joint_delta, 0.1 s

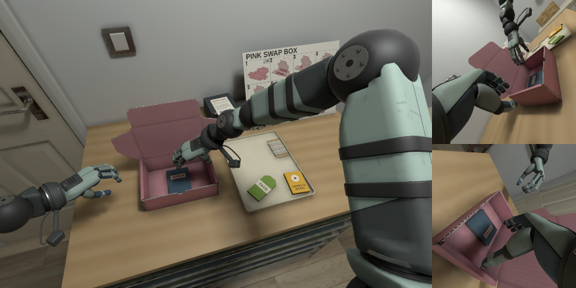R joints 129 12 19 102 -15 -14 -85, 515 -48 113, 23 0 -97, 6 100 1, 81, tips 13 -9 104, 17 88 105, 3 88 105, -11 88 102. L joints 119 72 37 119 -1 -10 -98, 479 178 138, 28 -41 -87, -51 71 -49, 28, tips 12 -19 105, 18 -60 105, 3 -60 105, -10 -60 102. Torso joints 767. Base. Head -14 49. Camera 130 -18 638, 64 -16 -75, -25 -97 0

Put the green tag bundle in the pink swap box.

R527544473548514536535499t500500500i500500500m500500500r500501500 L500501500499500499499499t500500500i500501500m500500500r500500500 B500500500 E500500
